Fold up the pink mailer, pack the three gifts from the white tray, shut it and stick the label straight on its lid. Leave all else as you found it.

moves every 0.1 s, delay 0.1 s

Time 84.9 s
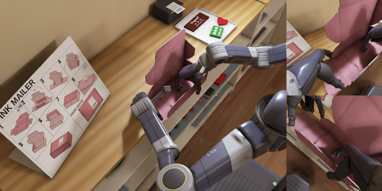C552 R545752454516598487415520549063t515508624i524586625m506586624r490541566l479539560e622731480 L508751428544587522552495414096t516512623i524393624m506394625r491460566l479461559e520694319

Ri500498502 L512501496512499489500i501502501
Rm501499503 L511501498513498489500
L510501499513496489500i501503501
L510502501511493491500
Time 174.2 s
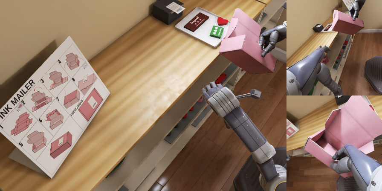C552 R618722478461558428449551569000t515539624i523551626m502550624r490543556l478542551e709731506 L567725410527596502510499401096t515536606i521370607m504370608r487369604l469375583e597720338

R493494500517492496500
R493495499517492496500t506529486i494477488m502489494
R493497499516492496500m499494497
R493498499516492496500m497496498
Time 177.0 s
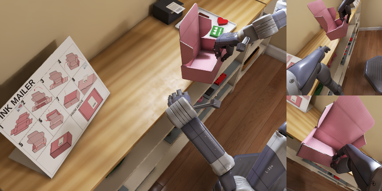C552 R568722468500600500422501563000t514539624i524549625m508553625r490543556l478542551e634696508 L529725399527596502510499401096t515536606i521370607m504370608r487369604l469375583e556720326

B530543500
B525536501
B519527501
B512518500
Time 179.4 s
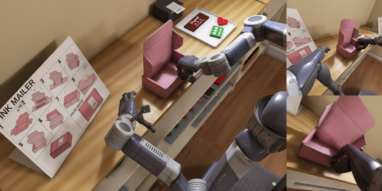C552 R538747467490598516437481576000t515539624i524549625m508553625r490543556l478542551e613707497 L497732413560570539548508412096t515536606i521370607m504370608r487369604l469375583e538730332

L495508521507490487500
Rt510529486i495481491m500487493 L496510522508490487500
R501500500 L498511524509490488500
L500513525509490489500
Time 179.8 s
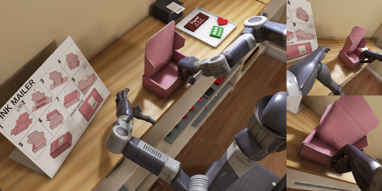C552 R538748467490598516437481576000t514539624i523549625m503553625r490543556l478542551e613707497 L495736423565552556562506422096t515536606i521370607m504370608r487369604l469375583e542736337

Rm503486492 L503514527510490489500e515514512
L504514528511490489500
Rt508523490i497486494m503489494 L504514526510491490500
Rt503508497i499496498m502496498 L503509516506494494500
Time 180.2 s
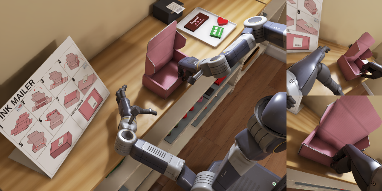C552 R538748467490598516437481576000t514538624i522549625m501552624r490543556l478542551e613708497 L495742435563531571574506433096t515536606i521370607m504370608r487369604l469375583e549742343

Rt500499500i502501500m500502500
Rt501499500i502502501m499503501 L501499500
Rt501498500i501504501m499504501 L501499500500500500500
Rt501497499i500505500m499505500
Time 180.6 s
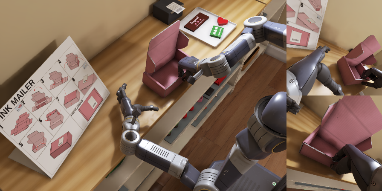C552 R539748467490598516437481576002t513535624i522550626m501554625r490543556l478542551e613708497 L496743438561526575576505436096t515536606i521370607m504370608r487369604l469375583e551742344

Rt501489500i501518499m501513500r500498504l500499501
Rt501487500i502524498m502513500r500499504l501498505
Rt501492500i501517499m503509500r500498507l500499504
Rt501498500i501506500m503504500l500499502
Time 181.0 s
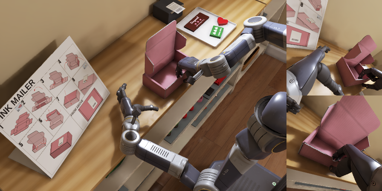C552 R538748467490598516437481576029t514524624i523568625m502567625r490542559l479540554e613708497 L496743438561526575576505436096t515536606i521370607m504370608r487369604l469375583e550742344

Rm503501500r500500503l500500502
Ri500498500r500500502
Rr500500502
Rl500500502
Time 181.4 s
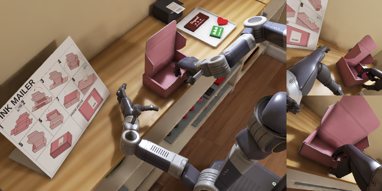C552 R538748467490598516437481576030t515524624i523570625m506569625r490541565l478540558e613708497 L496743438561526575576505436096t515536606i521370607m504370608r487369604l469375583e550742344

Rr500500502
hold
Rl501500501
hold
hold
Rl500499501
hold
L502499501
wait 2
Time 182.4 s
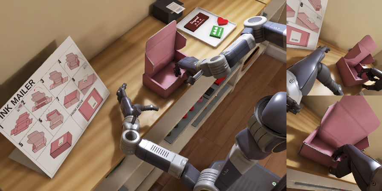C552 R538748467490598516437481576030t515524624i523570625m506569625r490541566l479539560e613708497 L496743438561526575576505436096t515536606i521370607m504370608r487369604l469375583e551742344

hold
R503486499497493498500t500497500i500503500m500503500 L508501512501502499500
R505473500494486497500e514484515 L515504524502505499500
R511469506494486497500 L518504528502505499500
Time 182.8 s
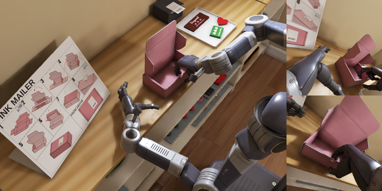C552 R539742467491599511429486569035t515522624i523572625m506571625r490540566l479539560e616704500 L499744444564524573574505433096t515536606i521370607m504370608r487369604l469375583e550742346

R518472512494489496500 L517503525501503499500
R527478521496496497500 L516502520
R535485529498502498500t500496500i500504500m500505500e542495515 L515501515
R538489533499504499500t500487500i500512500m500513500e547495512 L514500513501500500500
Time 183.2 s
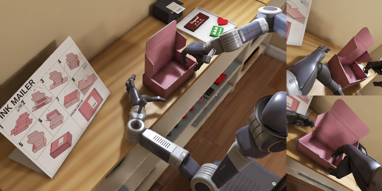C552 R550733476495600504424493565038t515520624i524574625m506573625r490540566l479539560e631700507 L506745453567523571572505431096t515536606i521370607m504370608r487369604l469375583e550743349

R537490535499505499500t500484500i500516500m500516500e548497508 L514499513
R533492538499504499500e549498504 L514500514
R530495541500504499500e551499501 L513500513
R528496543500503499500e548499496 L508499507
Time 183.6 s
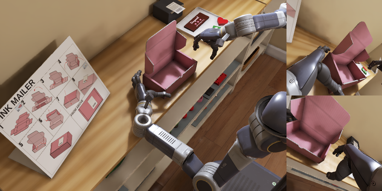C552 R565730492496600503428495569069t515505624i524589625m506589625r490540566l479539560e654700509 L511745459567522571572506431096t515536606i521370607m504370608r487369604l469375583e552744351

R527497544500503500500e546498493
R526498545500503500500
R526498544500503500500 L500500499
R526497544500504500500
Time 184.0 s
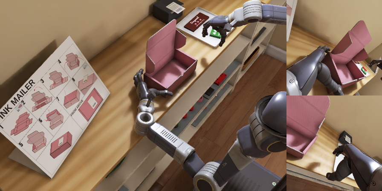C552 R577729512496600503431495572070t515504624i524589625m506589625r490540566l479539560e672700505 L512745459567522571572506431096t515536606i521370607m504370608r487369604l469375583e552744351

R527497544501504500500e527497489
R527498544501503500500e524495490
R526498544500503500500e519496491
R526497543500503500500e516498492
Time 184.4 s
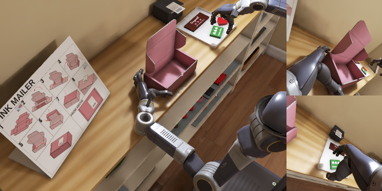C552 R589728532496600503435495576070t515504624i524589625m506589625r490540566l479539560e683698500 L512745459567522571572506431096t515536606i521370607m504370608r487369604l469375583e552744351

R525497540501503500500e511497494
R515498524
R505499507
hold
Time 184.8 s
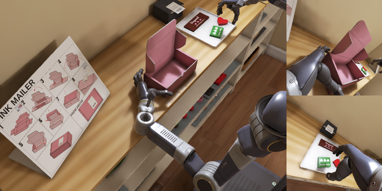C552 R595727544496600504437495577070t515504624i524589625m506589625r490540566l479539560e687698498 L512745460567522571572506431096t515536606i521370607m504370608r487369604l469375583e552744351

hold
hold
hold
R499499498
hold
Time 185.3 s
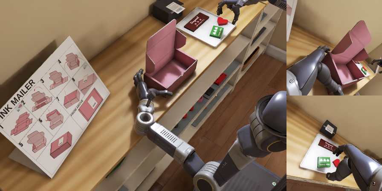C552 R595727544496600504437495577070t515504624i524589625m506589625r490540566l479539560e687698498 L512745460567522571572506431096t515536606i521370607m504370608r487369604l469375583e552744351

L500500498
R500499498
hold
L500499499
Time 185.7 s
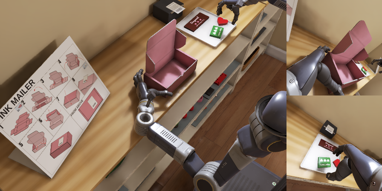C552 R595727543497600504437494577070t515504624i524589625m506589625r490540566l479539560e687698498 L512745459567522571572506431096t515536606i521370607m504370608r487369604l469375583e552744351

Rt500499500i500501500m500499500
Rt500496501i498505501m499488498
Rt500490500i495511500m499469483
Rt500487499i493513498m500459461
Rt500488498i494510497m501471456
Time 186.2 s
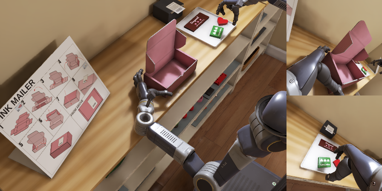C552 R595727543497600504437495577068t515495624i519601625m505556605r490541566l479539560e687698498 L512745459567522571572506431096t515536606i521370607m504370608r487369604l469375583e552744351

Rm501488470
hold
Rm500499496
hold
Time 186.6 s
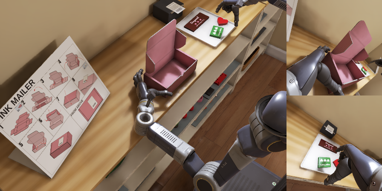C552 R595727543496600504437495577072t515488623i515606623m506544575r490540566l479539560e687698498 L512745459567522571572506431096t515536606i521370607m504370608r487369604l469375583e552744351

hold
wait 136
R487506512499497499500t500510502i499488502 L504500498500499500500
R473513525499495499500 L506499497500497500500t500496504i500505504m500504504r500504504l501504505
R467516530499494499500t500509501i500490501e466498518 L504500498t500489510i500512510m500512510r500512510l503510511
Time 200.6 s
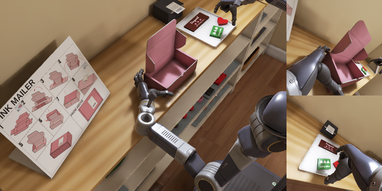C552 R589730549497600503434496575060t515495624i515596625m506543574r490541566l479539560e680698502 L513745459565522573574505432096t515536607i521371608m504370609r487370605l469376584e555745351

R467516529499493499500t500505500e465496517 Lt500489509i500512510m500512510l502510511
R468515529499493499500t500504500e464497514 Lt500495505i500501500m500513509r500511509l501511510
R468515529500494499500i500496501r500500499l500500499e460498512 Lt500503497i500502501m500501501r500505504l500504504
R468515529500494500500i500500501l501500500e457498510 Lt500500498i500504501m500498497
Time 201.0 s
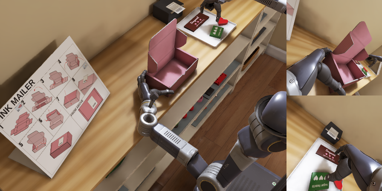C552 R575738562500600500427500568052t515501625i515592625m506543574r490540566l478539560e664696509 L513745459565522573574506433096t515528614i521378614m504384620r487384616l471388597e555745350

R470514527500494500500 Lt500497501i500507504m500499498r500502501l500501501
R482508517500496500500i500501500 Lt500495503i500506503r500502501
R494502505 Lt500496503
Lt500495503i500504503m500503502r500503502l500502501
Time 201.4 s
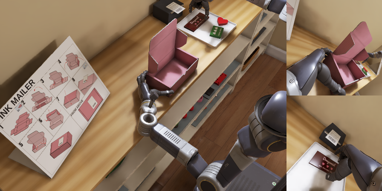C552 R567742570500600499423501563052t515501625i515592626m506543574r490540566l479539560e652696510 L513745459565522573574505433096t515525615i521384617m504383618r487386617l471389598e556745350

R501498498501500500500 Lt500494503i500505503m500504502r500503502l500503502
Lt500493503i500508504m500505503r500504502l500503502
Lt500492503i499511505m500505503r500504502l500503502
Lt500490503i499511505r500503501
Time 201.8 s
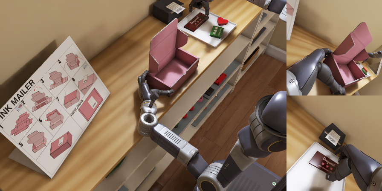C552 R567742570500600500423500563052t515501625i515592626m506543574r490540566l479539560e653696510 L513745459565522573574506433096t515523617i521385619m504387621r487389619l471393600e556745350

Lt500489504i499511505m500504502r500503501
Lt499488504i500512505r500504501
hold
hold
hold
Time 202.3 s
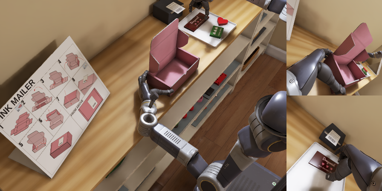C552 R567742570500600500423500563052t515501625i515592626m506543574r490540566l479539560e653696510 L513745459565522573574506433096t516522618i521385619m504387622r487389619l471394601e556745350

hold
R501499500
Lt498490503
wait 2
R501510500
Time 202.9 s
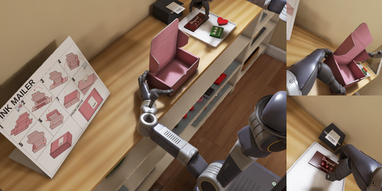C552 R567742570500600500423500563052t515501625i515592626m506543574r490540566l479539560e652696510 L513745459565522573574506433096t516522618i521385619m504387622r487389619l471394601e556745350

R502520501
R501522500
R500518499
R500514499 Lt497490503r501505502
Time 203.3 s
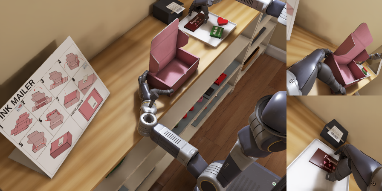C552 R567751571500600499423500563052t515501625i515592626m506543574r490540566l479539560e651700509 L513745459565522573574506433096t516522618i521385619m504387622r487389619l471394601e556745350

R501510499
R501505499
hold
Lr500506502
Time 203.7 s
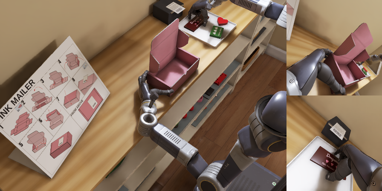C552 R567754571500600500423500563050t515503625i515592626m506543574r490540566l479539560e651702509 L513745459565522573574506433096t515522618i521385619m504388622r488389620l471394601e556745350

Rt500503500i500498500
Rt500504500i500497500
Rt500504500
Rt500504500i500497500
Rt500504500i500497500 Lt498491502m500503500r500507502
Rt500504500i500496500
Rt500504500
Rt500504500i500496500
Ri500496500
Rt500503500i500496500
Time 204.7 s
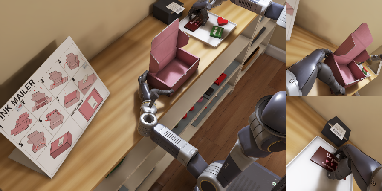C552 R567753571500600500423500563040t515510625i515586625m506543574r490540566l479539560e651702509 L513745459565522573574506433096t515522618i521385619m504388622r487389620l471394601e556745350

Rt500503500i500496500
Rt500503500i500495500
Rt500503500
Rt500501500i500498500
Rt500507500i501493500m500500498r500500499l500501499
Rt501513499i502487499m500500497r500500497l500500497
Rt501514499i502486499m500500497
Rt501515498i501485499m500500497r500500497l501500497
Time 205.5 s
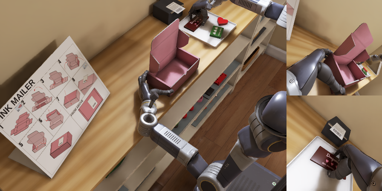C552 R567753571500600500423500563036t515512625i515583625m506544572r490540563l479539557e651701509 L513745459565522573574506433096t515522618i521385619m504388622r487389620l471394601e556745350

Rt501515498m500500497r500500497
R500496499m500500497r500500497l501501498
R500492499i501485498m500500497r500500497l500500498
R500485499e501491503
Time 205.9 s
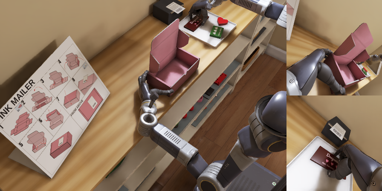C552 R567752571500600500423500563035t515513624i515583625m506544568r490540560l479540554e651701509 L513745459565522573574506433096t515522618i521385619m504388622r487389620l471394601e556745350

R500480499m500500497r500501497l500500498e501488504
R500476499
R500476499i501485499m501500497l500501498
R500484499m500501498r499501498
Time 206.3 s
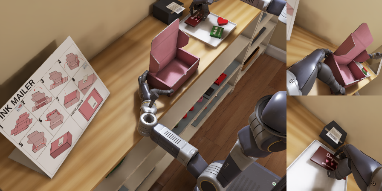C552 R567743571500600500423500563035t515513624i515582625m506544565r491541557l479540552e652696510 L513745459565522573574506433096t515522618i521385619m504388622r487389620l471394601e556745350

Lt499492502r500508502
hold
Rm500501499r500502499l500501500
R501498495
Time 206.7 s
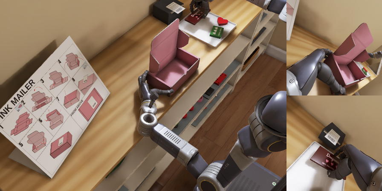C552 R567742571500600500423500563036t515513624i515582625m506545563r490542556l478541551e652696510 L513745459565522573574506433096t516522617i521385619m504388622r487390620l471394601e556745350

R504496476
R507493456
R508492446e529504494
R508492445e525503494
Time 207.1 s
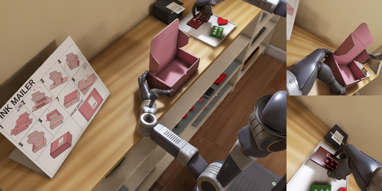C552 R570740555500600500423500563036t515513624i515582625m506545562r490543556l478541551e662698508 L513745459565522573574506433096t516522617i521385619m504388622r487390620l471394601e556745350

R507493445e520504494
R507493445e516504494 Lt497492503i500511504r501506502
R508493445e512503495
R508493446e510503496
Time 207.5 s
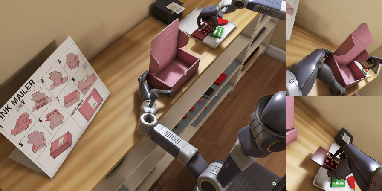C552 R573737531500600500423499564036t515513624i515582625m506545562r490543556l478541551e671700505 L513745459565522573574506433096t516523618i521386620m504388622r488390620l471394601e556745350

R506493445e504504497
R502493445e497503500
R494495447e485501505
R485497448e471501509
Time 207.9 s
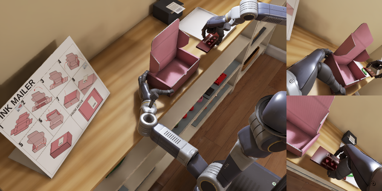C552 R573735508499600500423499564036t515513624i515582625m506545562r490543556l478541551e670701505 L513745459565522573574506433096t515523618i521386620m504388622r488390620l471394601e555745350

R478497450e458501510
R473498452e450501508
R468499456e444499505
R465500458e439498500
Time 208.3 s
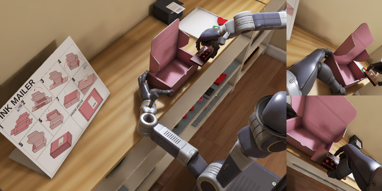C552 R561734487500600500423500563036t515513624i515582625m506545562r490543556l478541551e649701509 L513745459565522573574506433096t515523618i521386620m504388622r488390620l471394601e555745350

R463499460e439498495
R462499464e443497490
R460501477e453496489 Li500509503r500507502
R459503492e464496489
